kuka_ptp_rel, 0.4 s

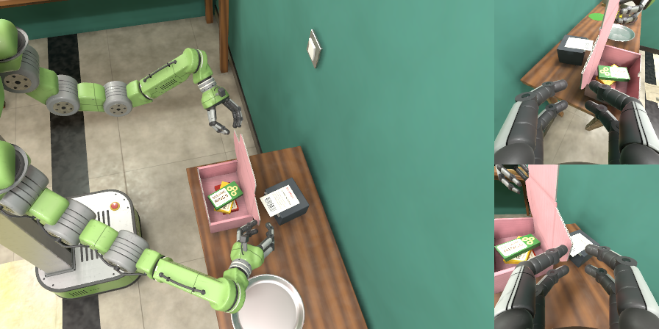R joints 38 41 22 42 107 -116 36, 692 -375 950, 58 72 -38, 81 -51 28, 26, tips 18 -21 147, 18 21 147, -18 21 147, -18 -21 147. L joints 0 27 30 64 84 -110 75, 688 8 944, 33 -75 -58, -91 -41 0, 32, tips 18 26 147, 18 -22 147, -18 -22 147, -18 22 147. Torso joints 586. Base. Camera 495 -744 2104, 16 45 -88, 97 -24 5

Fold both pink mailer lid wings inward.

R: PTP_REL {A1 0.00, A2 -0.07, A3 0.07, A4 0.05, A5 0.02, A6 -0.03, A7 0.06}
R: GRIP(26.2)
L: PTP_REL {A1 0.01, A2 -0.04, A3 0.03, A4 0.05, A5 0.03, A6 -0.03, A7 0.03}
L: GRIP(26.7)
L: SET_thumb({thumb_x 0.0, thumb_y -6.9, thumb_z -0.2})
L: SET_index({index_x 0.0, index_y 0.2, index_z 0.0})
L: SET_middle({middle_x 0.0, middle_y 0.1, middle_z 0.0})
